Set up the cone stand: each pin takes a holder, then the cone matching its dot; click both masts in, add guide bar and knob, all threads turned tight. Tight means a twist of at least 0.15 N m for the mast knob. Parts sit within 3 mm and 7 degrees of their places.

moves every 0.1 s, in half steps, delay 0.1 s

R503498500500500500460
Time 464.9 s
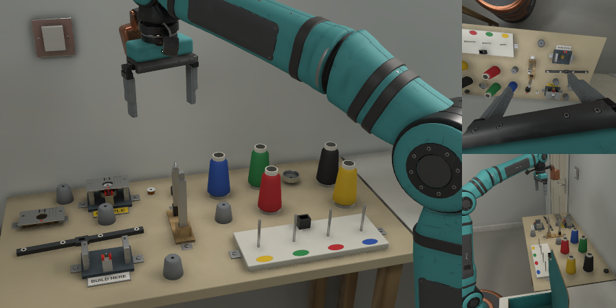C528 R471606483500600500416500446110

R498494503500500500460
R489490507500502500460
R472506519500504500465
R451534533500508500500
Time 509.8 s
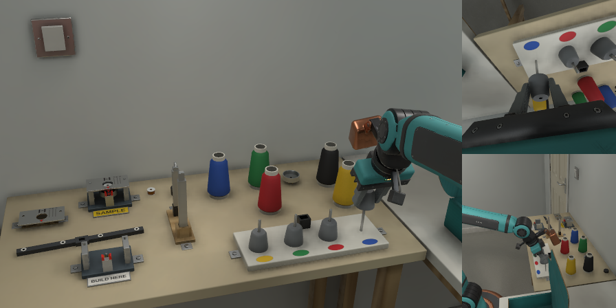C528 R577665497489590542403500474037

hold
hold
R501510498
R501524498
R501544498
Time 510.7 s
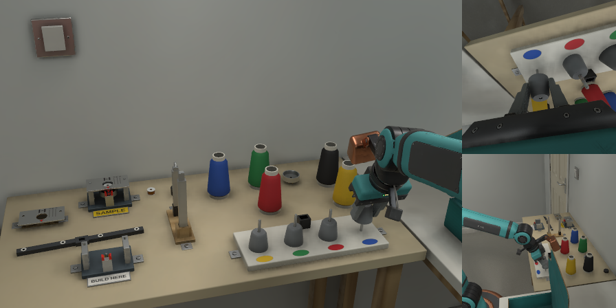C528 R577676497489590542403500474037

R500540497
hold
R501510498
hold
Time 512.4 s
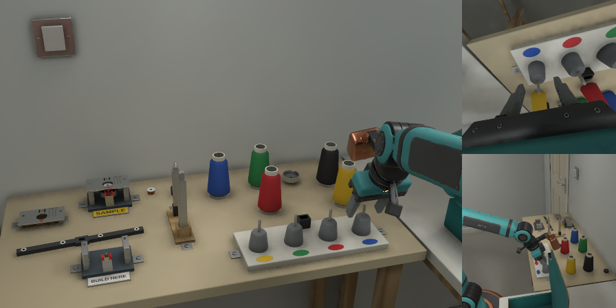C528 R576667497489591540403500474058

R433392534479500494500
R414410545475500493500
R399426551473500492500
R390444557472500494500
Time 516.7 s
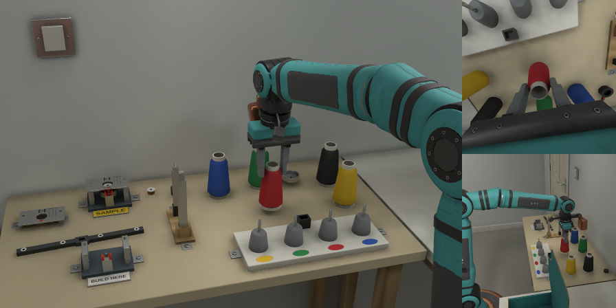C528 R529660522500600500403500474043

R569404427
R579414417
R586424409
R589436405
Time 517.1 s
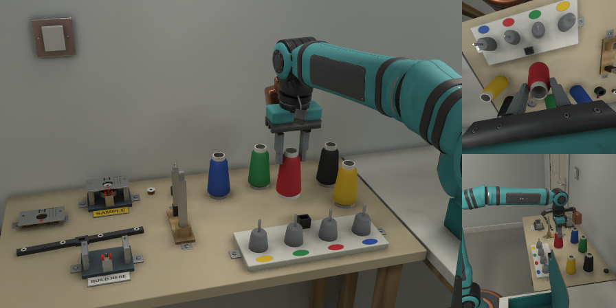C528 R540647510500600500403500474043

R592450402
R589482405
R581518416
R557562440
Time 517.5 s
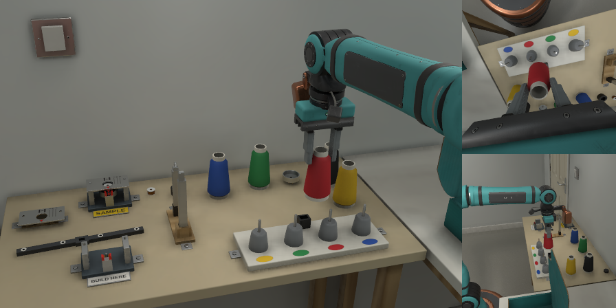C528 R553642496500600500403500474043

R531596466
R514604485
R504594495
R502568497
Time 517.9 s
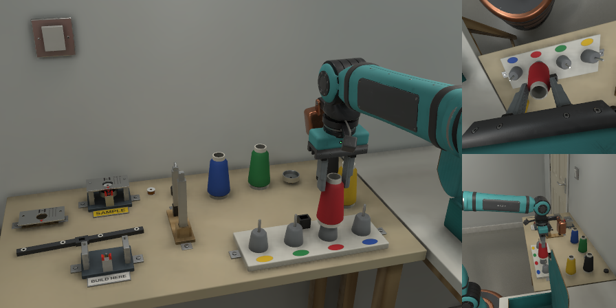C528 R557657492500600500403500474043

R500542497
R500522497
hold
hold
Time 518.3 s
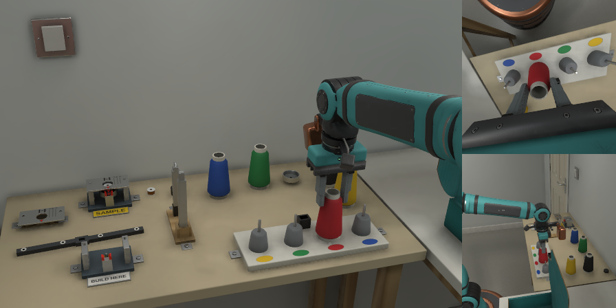C528 R557663492500600500403500474043

hold
R501498498500500500513
hold
hold
hold
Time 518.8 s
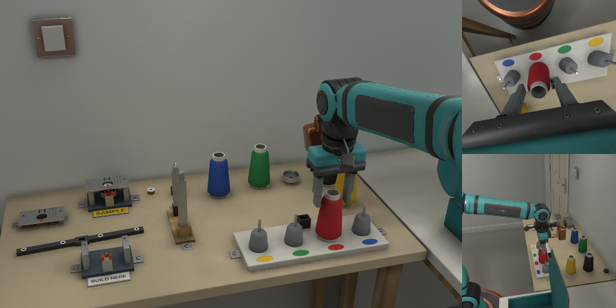C528 R557663492500600500403500474056

R500496497
R500482497
R498460499
R494426508500508500500
R487402523500516500500
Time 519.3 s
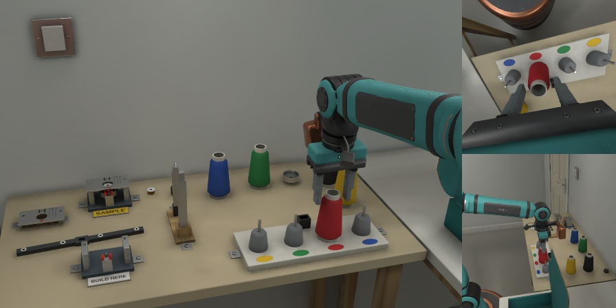C528 R557659492500600500403500475056

R473402548500530500500
R459420569500542500500
R449444585500550500500
R446464589500554500500
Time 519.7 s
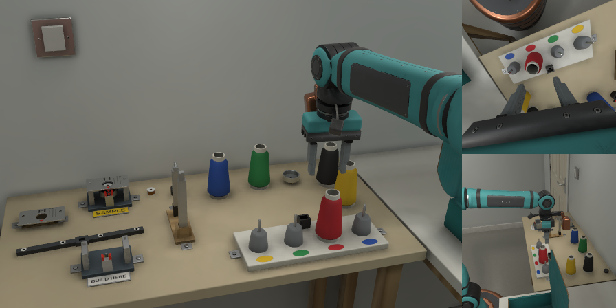C528 R552645501500600500400500493056

R447476588500554500500
R449484585500554500500
R449488582502554501500
R450494580502554501500
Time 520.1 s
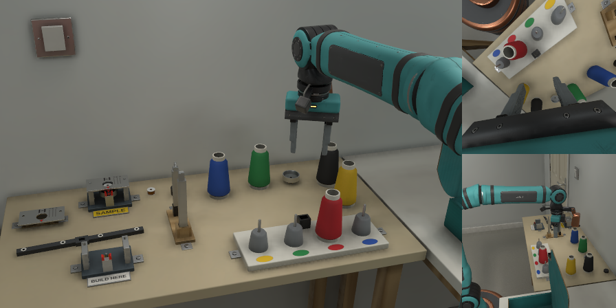C528 R544642515500600500402500522056

R451496579502554501500
R453500580500554500500
R453504580500554500500
R450508580500552500500
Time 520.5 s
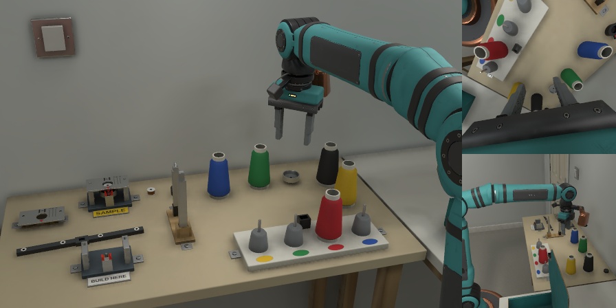C528 R537642527500600500413500549056

R449512582500552500500
R448516584500552500500
R447526588500554500500
R447536588501552498500
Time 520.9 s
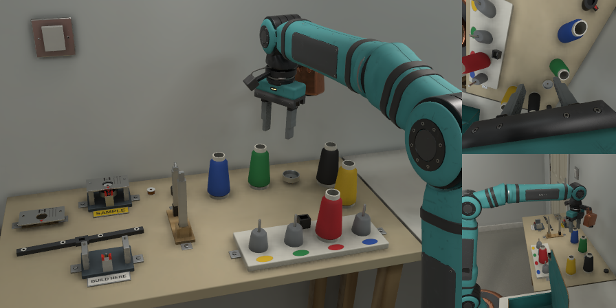C528 R529645540500600499430500571056

R453548577503546500500
R463556560503538500500
R477548536502526501500
R489536517
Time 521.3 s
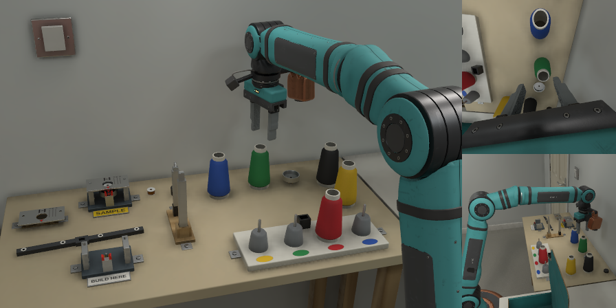C528 R523653551500600500448500585056

hold
R498508499
R500502497
hold
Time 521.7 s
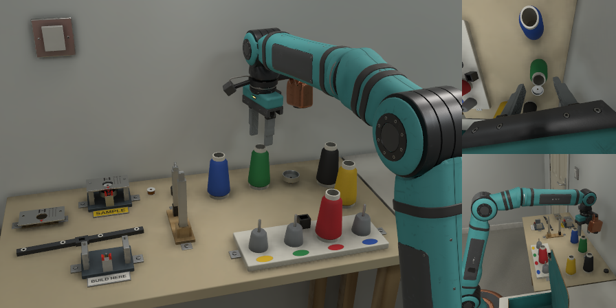C528 R522656552500600500450500587056

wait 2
R500506497
R500518497
R500540497
R500554497
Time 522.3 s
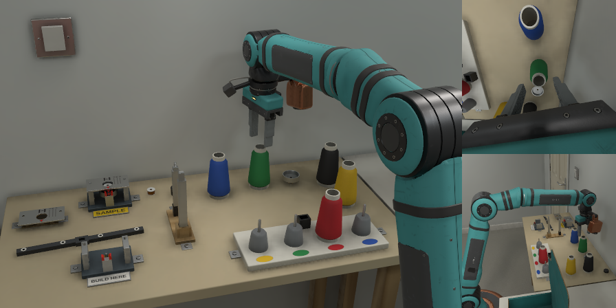C528 R522657552500600500450500586056

R501556498
R501546498
R501528498
hold
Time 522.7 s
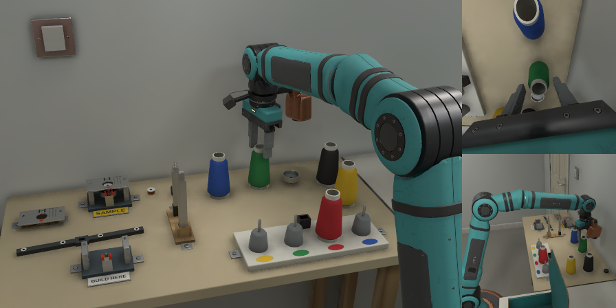C528 R522666552500600500450500586056

hold
R500498497500500500481
hold
hold
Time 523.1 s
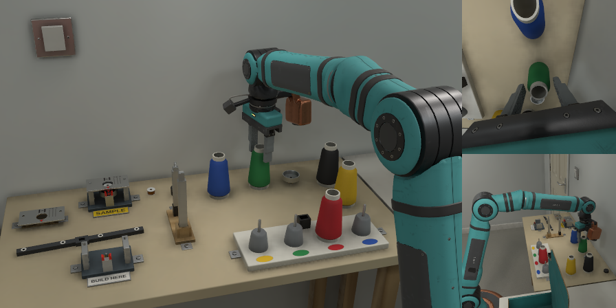C528 R522667552500600500450500586044

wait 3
R500482497500498500500
R501462493500494500500
R506436472500482500500
R512418449500468500500
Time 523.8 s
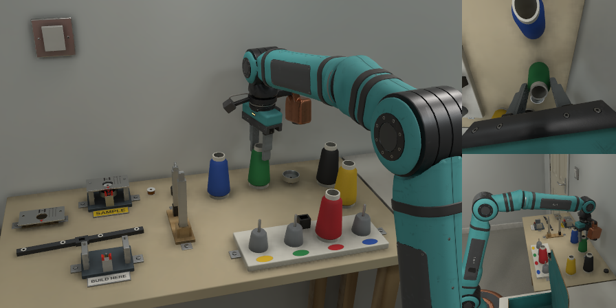C528 R522664552500600500448500586043

R518416425500456500500
R522422413500450500500
R523436409500448500500
R522446410500448500500
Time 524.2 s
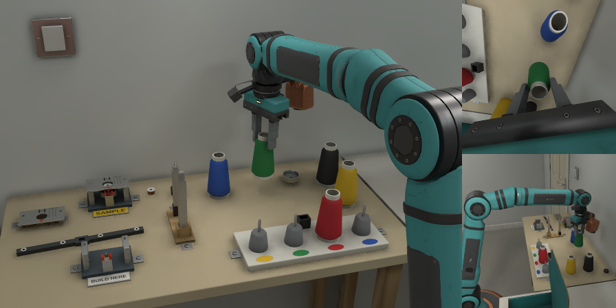C528 R525653541500600500431500572043

R522454410500448500500
R520458412500448500500
R522462413500448500500
R522466413500448500500
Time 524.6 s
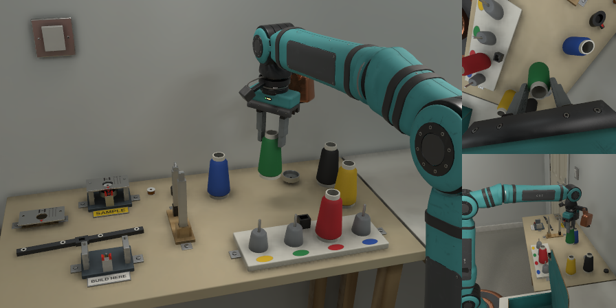C528 R528646528500600500414500550043

R523468412500448500500
R523472412500446500500
R523474409500446500500
R522476406500446500500
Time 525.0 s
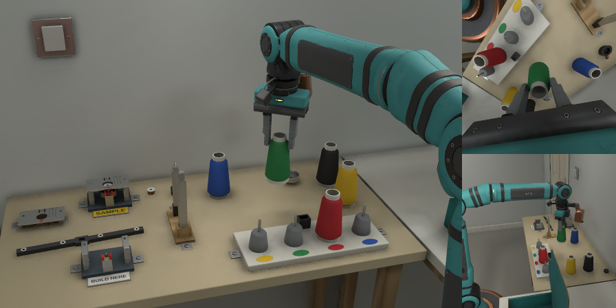C528 R531642516500600500404500528043

R525480400499448502500
R525486396499448502500
R529502391499448502500
R529524391500450500500
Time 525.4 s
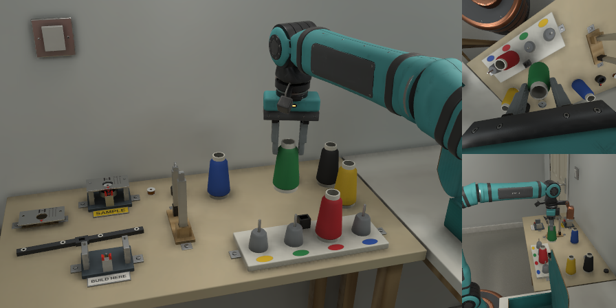C528 R535639500500600500400500496043

R523566414500460500500
R515600445500474500500
R505616474
R502608491
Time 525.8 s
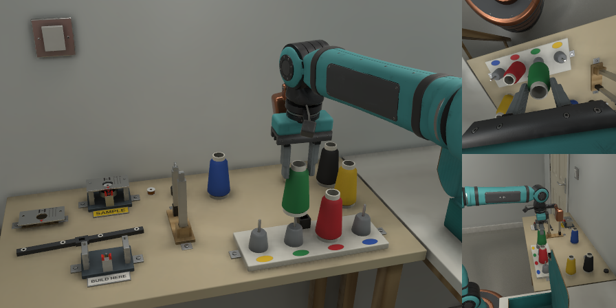C528 R538649487500600500403500475043

R502580494500498500500
R502552497
R502528497
hold
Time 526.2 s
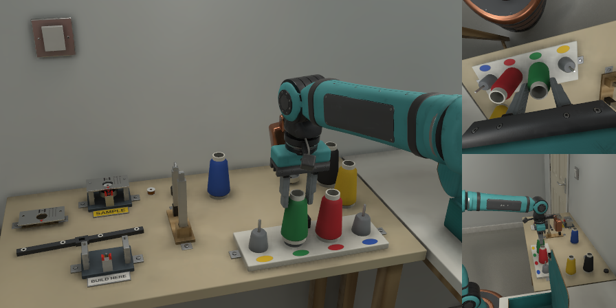C528 R538662487500600500403500474043

hold
hold
R500498500500500500512
hold
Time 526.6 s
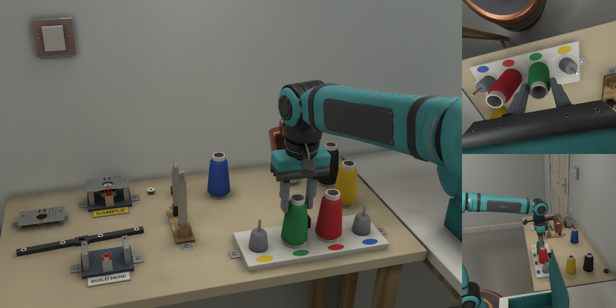C528 R538663487500600500403500474047

hold
R500498497
R500496497
R500482497
R500460500500498500503
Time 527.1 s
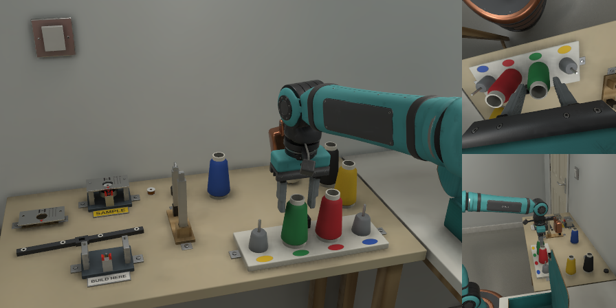C528 R538663487500600500403500474055

R494426508500492500500
R484402521500482500500
R468404541500470500500
R451420560500458500500
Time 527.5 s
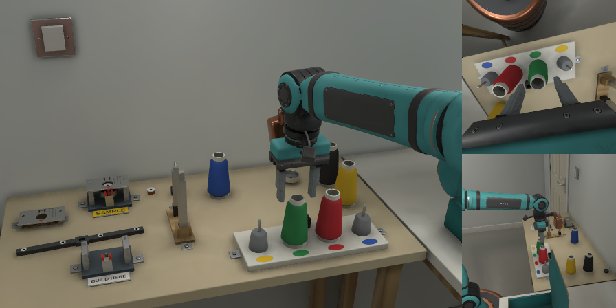C528 R537652488500600500405500469058

R439446575500452500500
R436464579500448500500
R437476578500446500500
R439484575500446500500
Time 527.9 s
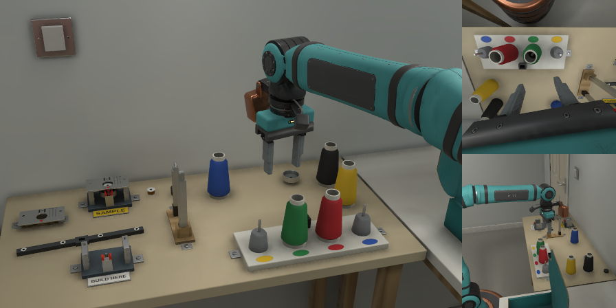C528 R528644499500600500415500447058

R441490573500446500500
R444494573500446500500
R445496571500446500500
R445500571502446501500
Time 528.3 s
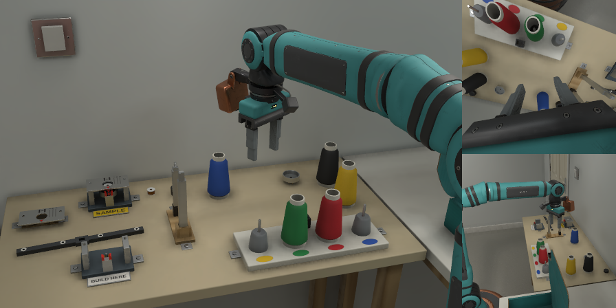C528 R519642511500600500434500424058

R443502570502446501500
R442506571500446503500
R441510573499446502500
R439518575500448500500
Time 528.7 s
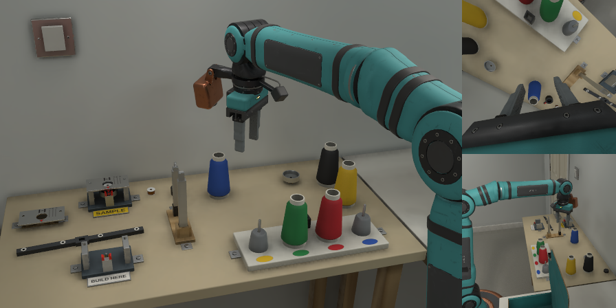C528 R510643522500600500459500409058

R437528578500448500500
R437536578502448501500
R444548568502454501500
R458554554500462500500
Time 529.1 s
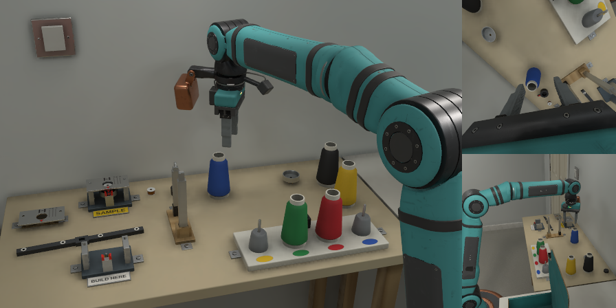C528 R500647534500600500486500401058

R475548532500476500500
R488536516500486500500
hold
hold
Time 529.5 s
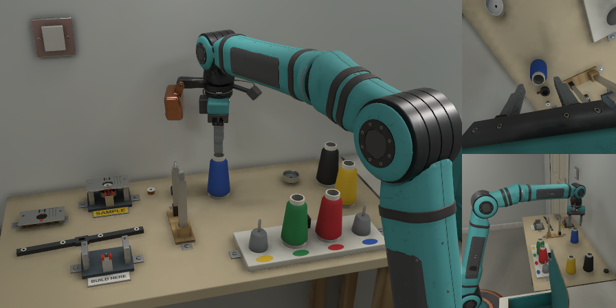C528 R496655540500600500500500400058

hold
hold
hold
R501508498
R501520498
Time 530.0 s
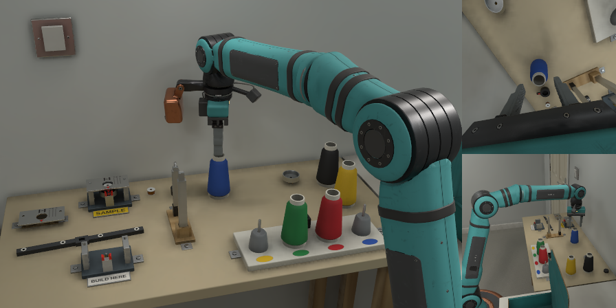C528 R496656540500600500500500400058

R501540498
R501556498
R501556498
R501546498
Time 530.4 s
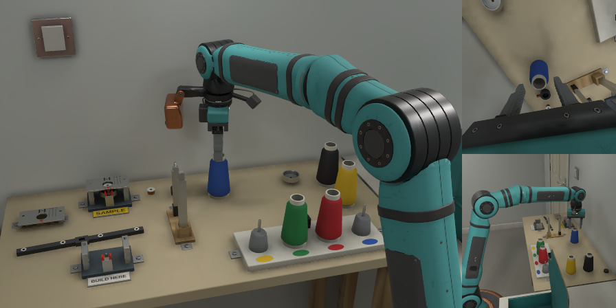C528 R496662540500600500500500400058

R500528497
hold
hold
R501498498500500500479
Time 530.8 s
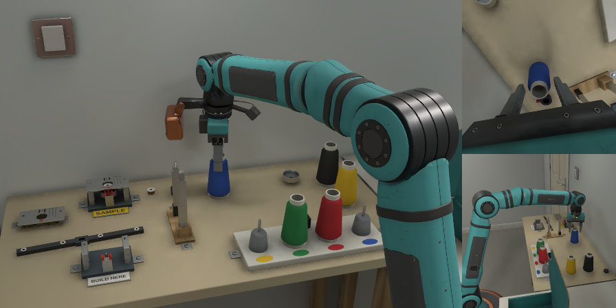C528 R496667540500600500500500400058

R501498498
hold
hold
hold
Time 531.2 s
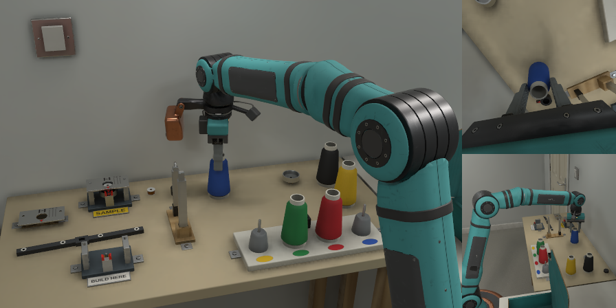C528 R496667540500600500500500400043

R501498498502500501494
hold
hold
R501498498500500500500
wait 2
R501482498
R508464499500504500500
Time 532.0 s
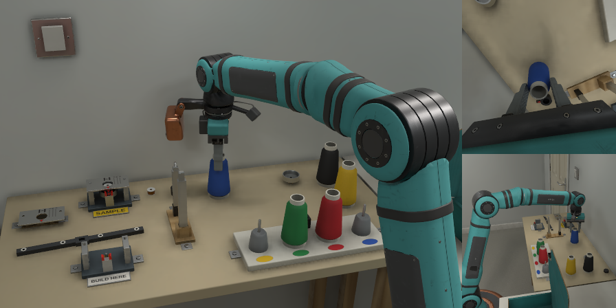C528 R496667540500600500500500400043

R533438500500514500500
R561422499500524500500
R594416497500534500500
R613420492500542500500
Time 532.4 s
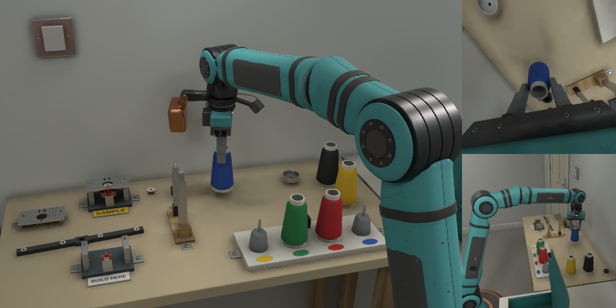C528 R499660540500600500495500400043

R623430485500548500500
R624440477500550500500
R622448471501550498500
R618454465501550498500
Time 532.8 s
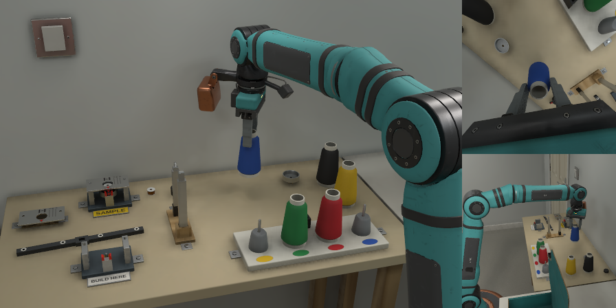C528 R519648538499600500468499405043

R613460459501550498500
R611464455501552498500
R608468449498552499500
R604470444498552499500
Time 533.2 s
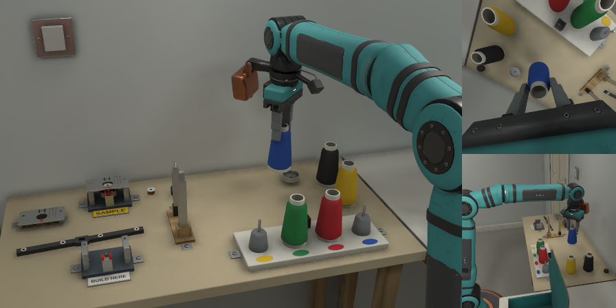C528 R537643532500600500444500417043

R603472439498550499500
R601476432501550498500
R600480423501550498500
R601482416501552498500
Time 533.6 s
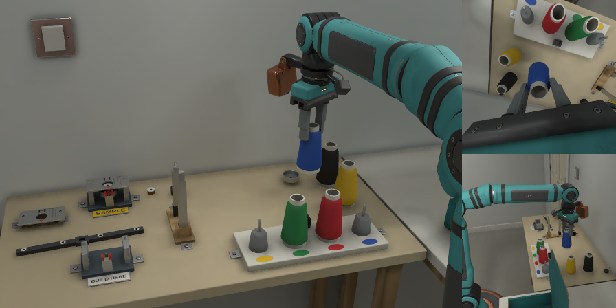C528 R553639523500600500424500435043

R599490405500550500500
R597498398500550500500
R591518393498546499500
R578540396498542499500
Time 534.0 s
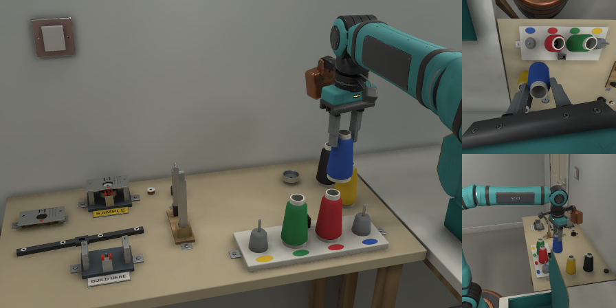C528 R568638509499600500409499458043

R553578422498530499500
R530606452
R512614479
R503602492
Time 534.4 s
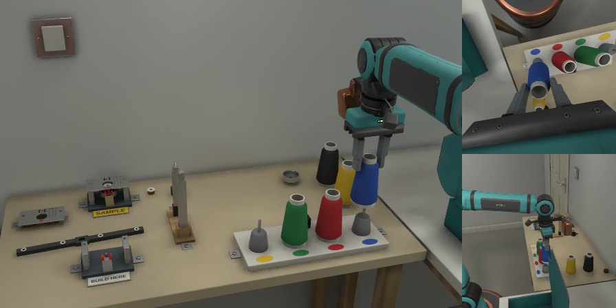C528 R576650498500600499404499473043

R502574497
R501550496
hold
R500512497
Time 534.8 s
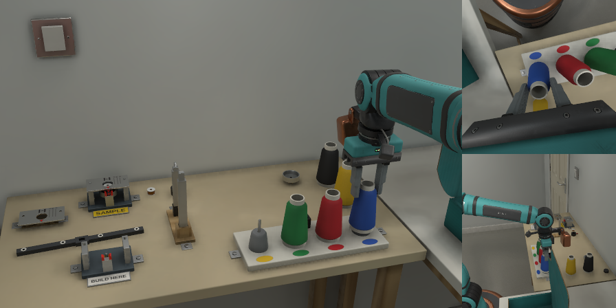C528 R577662497500600499404500474043

hold
hold
R501498498500500500513
hold
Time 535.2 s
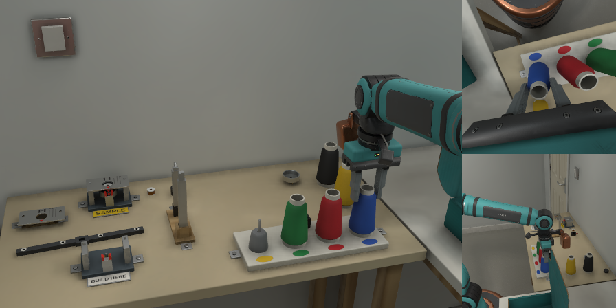C528 R576663497500600499404500474045

hold
hold
R500496497
R500484497
R500466500
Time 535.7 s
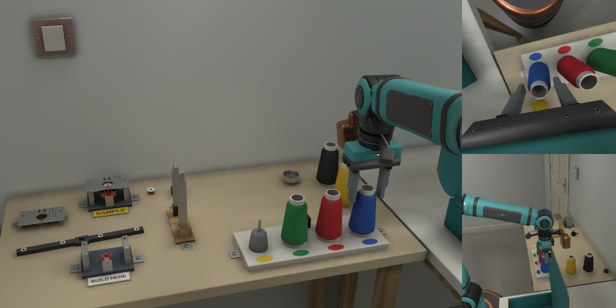C528 R577663497500600499404500474056

R499434504
R498408519
R495406549
R492422585
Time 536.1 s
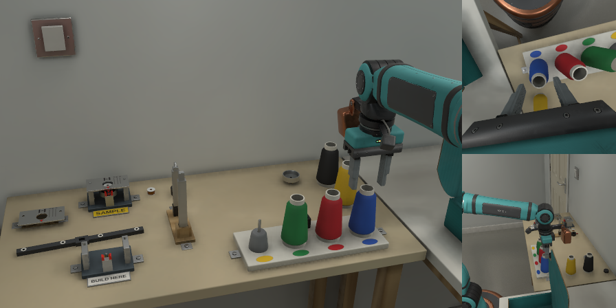C528 R576651500500600499404500474056

R490452617
R488480633
R490508634503500500500
R490530624
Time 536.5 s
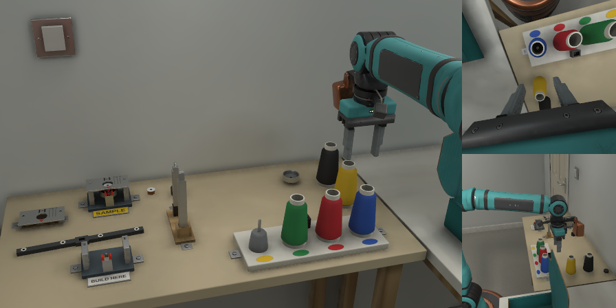C528 R575646518500600499404500474056

R492546595
R494550564
R495542532
R499528512
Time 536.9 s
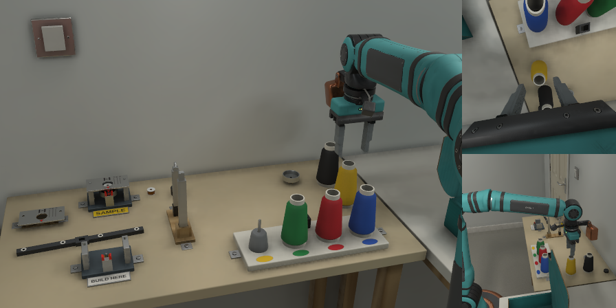C528 R574654531500600500404500474056

R499514502
hold
hold
hold
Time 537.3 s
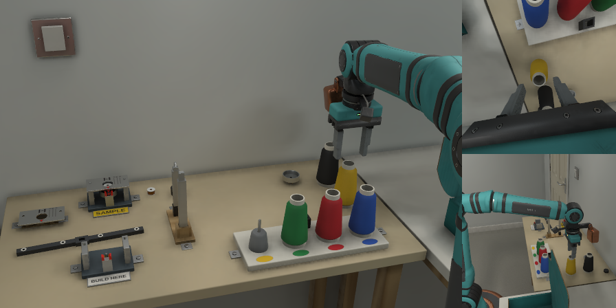C528 R574656532500600500404500474056

hold
R500508497
R500518497
R500540497
R500554497
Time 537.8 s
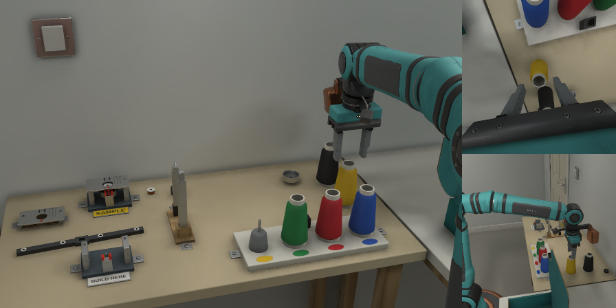C528 R574658532500600500404500474056

R500556497
R500546497
R500528497
R500512497500502500500
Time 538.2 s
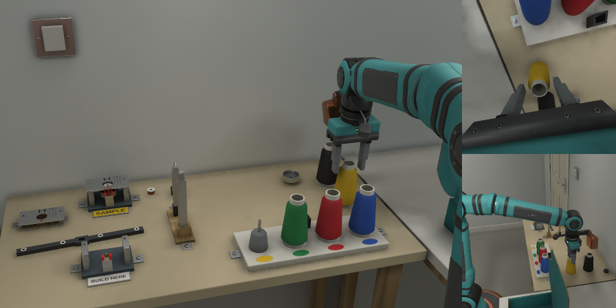C528 R574666532500600500404500474056

hold
R500500497500500500481
R500498497500500500500
hold
